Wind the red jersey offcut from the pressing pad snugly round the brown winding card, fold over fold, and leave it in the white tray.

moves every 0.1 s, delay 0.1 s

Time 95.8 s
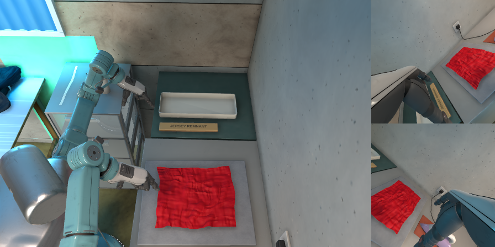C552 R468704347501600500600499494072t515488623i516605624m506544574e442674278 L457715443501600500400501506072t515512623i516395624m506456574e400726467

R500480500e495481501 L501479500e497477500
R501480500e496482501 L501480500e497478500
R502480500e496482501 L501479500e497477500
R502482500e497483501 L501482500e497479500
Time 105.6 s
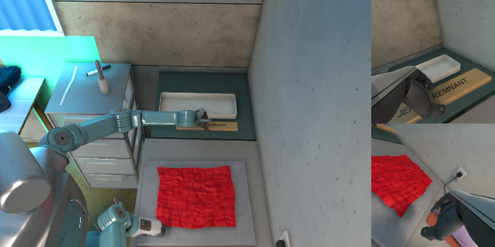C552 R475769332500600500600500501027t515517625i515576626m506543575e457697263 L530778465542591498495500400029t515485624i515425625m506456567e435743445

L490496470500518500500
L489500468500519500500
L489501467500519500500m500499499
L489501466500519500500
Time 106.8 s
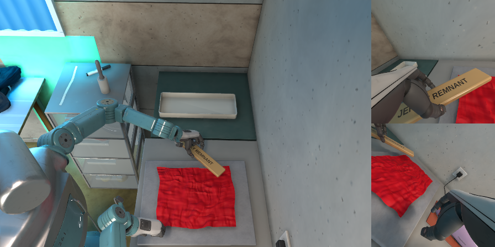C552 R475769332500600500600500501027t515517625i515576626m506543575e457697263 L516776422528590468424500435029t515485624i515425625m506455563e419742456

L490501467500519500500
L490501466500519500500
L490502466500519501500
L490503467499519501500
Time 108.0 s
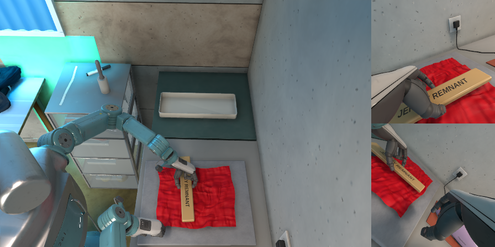C552 R475769332500600500600500501027t515517625i515576626m506543575e457697263 L505786384502590457400500496029t515485624i515425625m506455563e423749450

L497510492
L499505497500501500500
hold
hold
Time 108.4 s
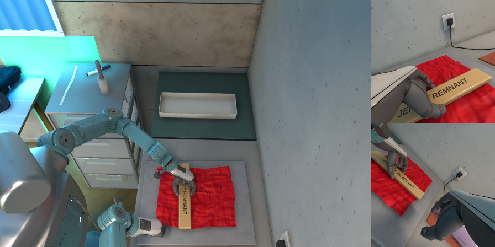C552 R475769332500600500600500501027t515517625i515576626m506543575e457697263 L504790381501591458400500499029t515485624i515425625m506455563e423750449

hold
L499501499
L498502498
L498503497
L498503497501499500500t501486498i502513497
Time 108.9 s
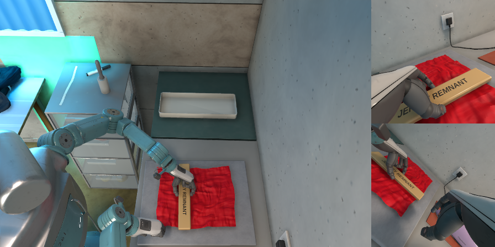C552 R475769332500600500600500501027t515517625i515576626m506543575e457697263 L503790380501590457400500499029t515485624i515425625m506455563e423751449

Lt500495500i500505500
Lt500501500i500499500
Lt500501500i500499500
Lt500502500i500498500
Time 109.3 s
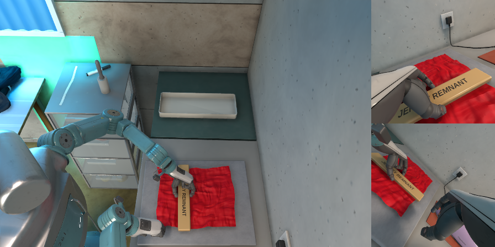C552 R475769332500600500600500501027t515517625i515576626m506543575e457697263 L503791380501591458400500498032t515486624i515423626m506455563e423751448

Lt500502500i500498500
Lt500505500i500494500m500500502
Lt500503500m500501506
Lt500501500i500497500m500502507
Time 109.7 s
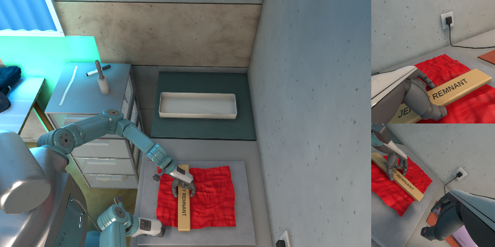C552 R475769332500600500600500501027t515517625i515576626m506543575e457697263 L503791380501591458400500498038t515490624i515418626m506456565e423751448

Lt500499500m500501507
L500499500m500500505
R500501502 L500495500m500499504
R501503505 L499488501
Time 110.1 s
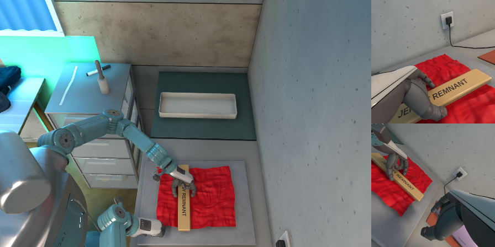C552 R475769332500600500600500501027t515517625i515576626m506543575e457698263 L503790380501591458400500498037t515489624i515418626m506457573e423751448

R503506510 L497479503501500500500
R505508514 L495474506503501500500t500498500i500502500
R505512520 L490479510509501500500t500495500i500504500
R507514524 L486489514515500500500i500505500
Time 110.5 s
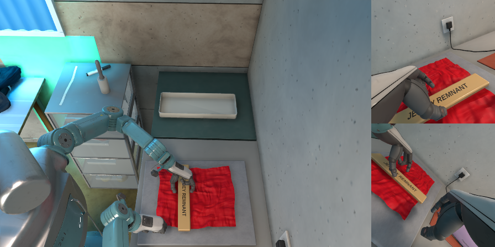C552 R477772338500600500600500501027t515517625i515576626m506543575e458700269 L501781382501593464400500498035t515488624i515420626m506456574e424747451

R508516527500499501500 L483496517517499500500t500496500i500504500
R508517528e502526523 L481498519518500501500i500503500
R507517526e501534519 L481500518518500501500t501492499i501509499m500500498
R506516522e500533516 L481502518517500500500t500499500i500502500m500500501
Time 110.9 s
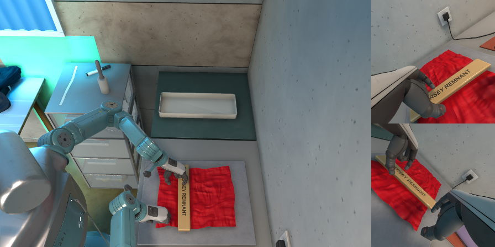C552 R479779349499600499600501502027t515517625i515576626m506543575e459710279 L493780391500599488400500498027t515483624i515425626m506456574e423743453

R505515516e499528512 L478506524512500500500i500499500m500500501
R503514511e498525507 L474509529506500501500m500500501
R501513507e497521504 L476512528
R500513504e497518502 L480514521501500500500
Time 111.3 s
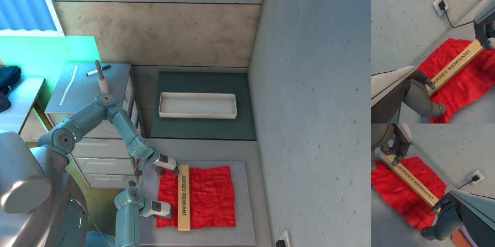C552 R481785355499600500600501502027t515517625i515576626m506543575e458721282 L483784402500600499400500498027t515483624i515424626m506456574e414735460

R501511502e498515500 L489514512
R501508500e499512499 L495513505
R500504500e499507499 L499508502
hold
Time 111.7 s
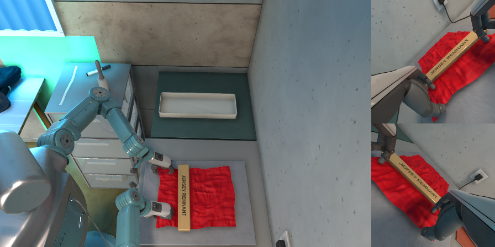C552 R481789355499600500600501502027t515517625i515576626m506543575e457725283 L480789405500600500400500498028t515483624i515424626m506456574e410732462

R500500500
hold
hold
R500501500 L500501500
R500502500 L500502500
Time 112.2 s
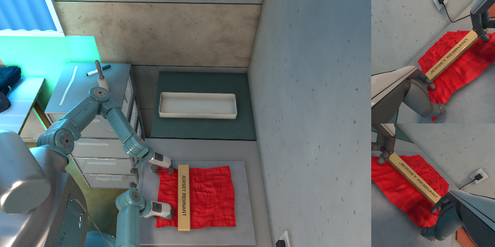C552 R481789355499600500600501502027t515517625i515576626m506543575e457726282 L480789405500600500400500498028t515483624i515424626m506456574e410733462

R500503500 L500503500
R500503500 L500503500
R500503500 L500504500
R500504500 L500504500
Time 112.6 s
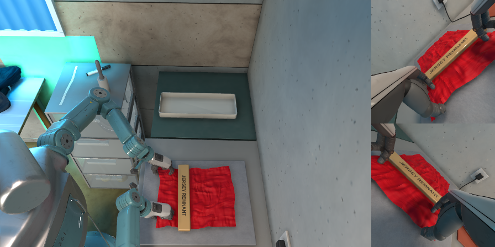C552 R481790355499600500600501502027t515517625i515576626m506543575e457726283 L480790405500600500400500498028t515483624i515424626m506456574e410733462

Rt501507500i500495500 L500503500t500494500i500505500
hold
Rt500507500i500495500 Lt500494500i500505500
Rt500506500i500495500 Lt500495500i500506500
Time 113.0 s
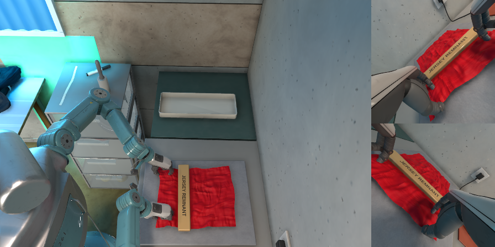C552 R481791355499600500600501502019t515524625i515572626m506543575e457727283 L480791405500600500400500498020t515478625i515429626m506456574e410733462

Rt500506500i500495500 Lt500496500i500506500
Rt500506500i500494500 Lt500496500i500506500
Rt500506500i500494500 Lt500495500i500506500
Rt500506500i500494500 Lt500495500i500506500
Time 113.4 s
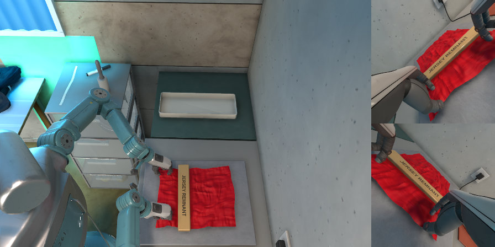C552 R481791355499600500600501502009t515531625i516565626m506543575e457727283 L480791405500600500400500498012t516473625i516435626m506456574e410733462

Rt500506500i500494500 Lt499495500i500506500
Rt499506500i500494500 Lt499495500i500506500
Rt499506500i500494500 Lt500495500i501506500
Rt500506500i501494500 Lt500495500i501507500
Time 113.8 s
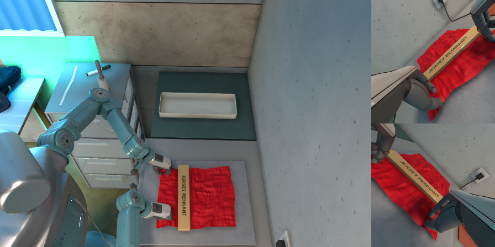C552 R481791355499600500600501502000t515538625i516558626m506543575e457727283 L480791405500600500400500498002t515467625i516443626m506456574e410733462

R500501500t500506499i501494499 Lt500495500i501507500
R500503500t500504499 Lt500495500
Rt501507498i501494498m500500499 L500501500t500495500
Rt501507498i501494498m500500497 Lt500494500
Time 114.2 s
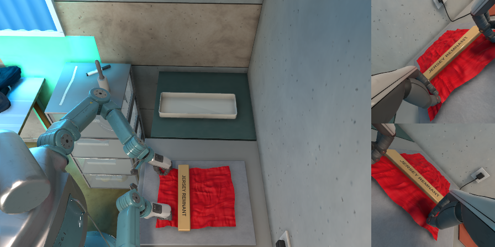C552 R481792355499600500600501502000t515542625i516554625m506543574e457727283 L480791405500600500400500498000t515462625i517449625m506456574e410733462

Rt500505499i500497499 Lt500496498i500503499
Ri500497499m500500497 Lt501491497i502510497m500500498
Rm500500497 Lt501496498i501506498m500500497
Li501505499
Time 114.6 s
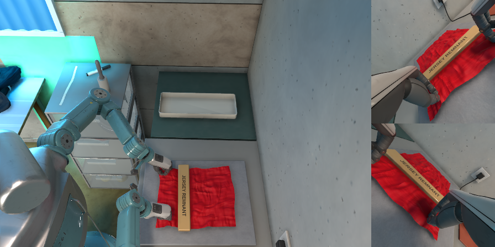C552 R481792355499600500600501502000t515543625i516554626m506544571e457727283 L480791405500600500400500498000t515460624i517450625m506456573e410734462

R499497500t500496499i500503500m500500499 L500497499t500502500i499497501
R499494499t500483500i499514501m500500502e500504497 L500494499500501500500t500513500i498482502m500500502
R499492499500501499500t500475500i499521500m500499504e499506496 L500493499t500521500i498475500m500500503
R500493499t500478500i499519500e499506497 L499494500500501501500t500519500
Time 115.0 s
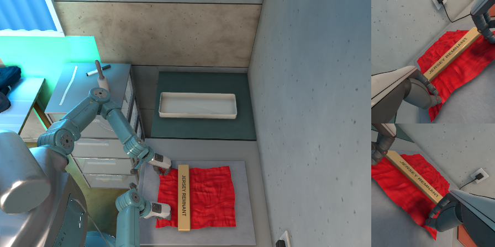C552 R481789355500600500600500501010t515530625i516565626m506543572e457728282 L480789405500600500400500499009t515471625i516437627m506456573e410733462

Rm500500502 L500496500
R500499500m500501501
Rt500499500 Li500498500
hold
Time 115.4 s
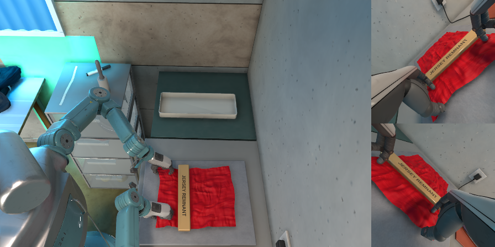C552 R481788355500600500600500501028t515517624i515577626m506543574e457729282 L480788405499600500400499499027t515482625i515424626m506456574e410733462

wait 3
R500504500 L499504500
R500507500 L499508500500500499500
R500510500 L500510500
R500509500 L500509501
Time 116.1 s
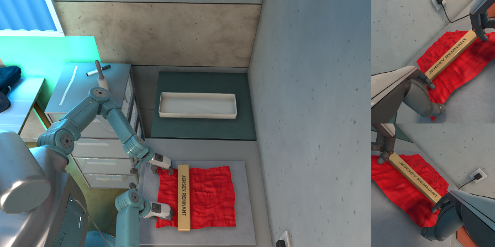C552 R481790355500600500600500501028t515517625i515577626m506544574e457730282 L480790405500600500400500499027t515483625i515424626m506456574e410733462

R499508500 L500507500
R500505500 L500505500
L500505500
R500504500500499501500i500499500 L500504500
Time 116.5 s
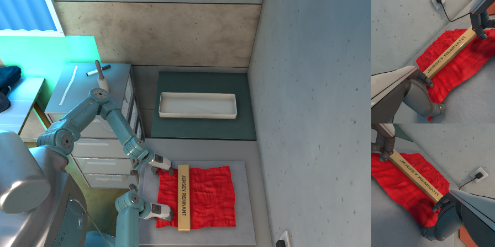C552 R481792355501600500600499501027t515518625i515577626m506544574e456731282 L480792405501600500400501499027t515483625i515424625m506456574e409734462

hold
Rt500503500i500496500 L500503500t500496500i500503500
R500503500t500505500i500494500 Lt500494500i500505500
Ri501494500
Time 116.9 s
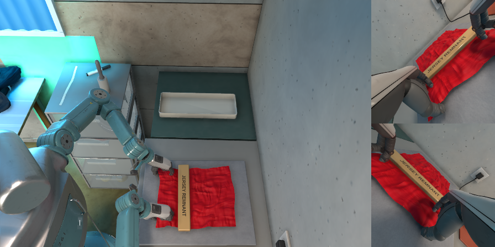C552 R481792355501600500600499502026t515519625i514576626m506544574e456731282 L480792405501600500400501499026t515481625i515425626m506456574e410734462

Rt501505500i501494500 Lt500494500i500506500
Rt501505500i501493500 L499503500t500494500i500506500
Rt500505500i500498500 Li500506500
Rt500505500 Lt500494500i500507500
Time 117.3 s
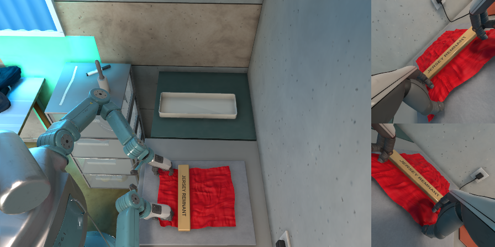C552 R481792355501600500600499502020t515524625i515575626m506544574e456731282 L480792405501600500400501499019t515477625i515428626m506456574e410734462

R498503500500500501500t500505499 Lt501494499i501508499
Rt500505500 Lt501494499i501509499
Rt500505500 Lt500495499i500504499
hold
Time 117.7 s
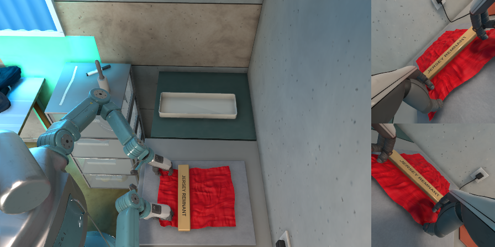C552 R481792355501600500600499502016t515528625i514575626m506544574e456731282 L480792405501600500400501499011t515470624i515432626m506456574e410734462

Rt500504500 Lt500498500
Rt500505500 Lt500498501
Rt500506499 Li501501500
Rt500506499 Lt500497500
Rt500506499 L499504501t500495500
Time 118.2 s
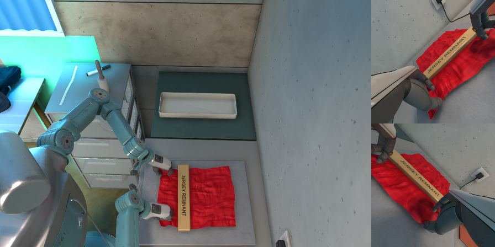C552 R481792355501600500600499502010t515534624i514575626m506544574e456731282 L480792405501600500400501499009t515468625i515431626m506456574e409734462

R500503499 Lt500495500
L499503500t500495500
Rt500502500 L500503500t500494500
R500504499t500502500 Lt500493499
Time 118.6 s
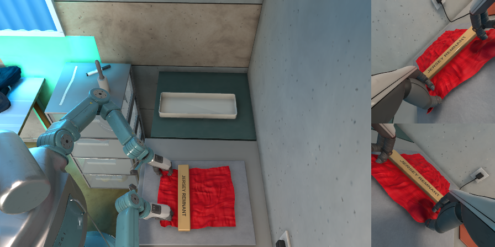C552 R481792355501600501600499502006t515538624i514575626m506544574e456731282 L480792405501600500400501499006t515464625i515431626m506456574e409734462

Rt500502500 Lt500493499
Rt500502500 Lt500492499
Rt500502500 Lt500494500
R500503499t500502500 Lt500495500
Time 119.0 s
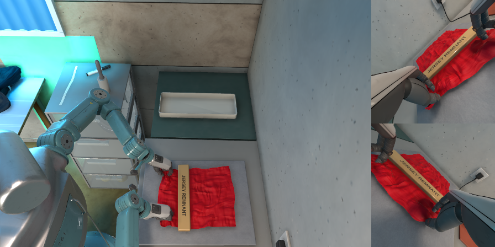C552 R481792355501600501600499502004t516539624i515574626m506544574e456731282 L480792405501600500400501499000t515458625i515432626m506456574e410734462

Rt500503500 Lt500496500
Lt500494497i500508498m500500499
Rt499503501 Lt501486494i502516496m500500497
Rt499504500 Lt502482492i503521494
